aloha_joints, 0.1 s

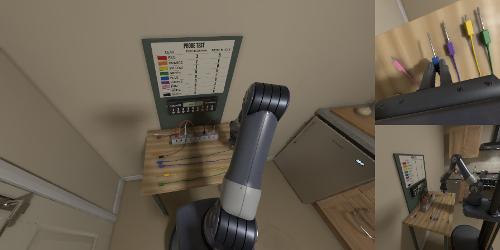R joints 26 46 95 -22 36 84, 444 -240 912, -2 -23 -97, -100 5 0, 12. Torso joints 581. Base. Head -8 45. Camera 22 142 1609, 70 -10 -71, -14 -99 0
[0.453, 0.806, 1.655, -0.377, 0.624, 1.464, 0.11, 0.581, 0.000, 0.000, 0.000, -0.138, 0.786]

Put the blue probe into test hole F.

[0.527, 0.718, 1.571, 0.013, 0.871, 1.208, 0.00, 0.581, 0.000, 0.000, 0.000, -0.137, 0.787]
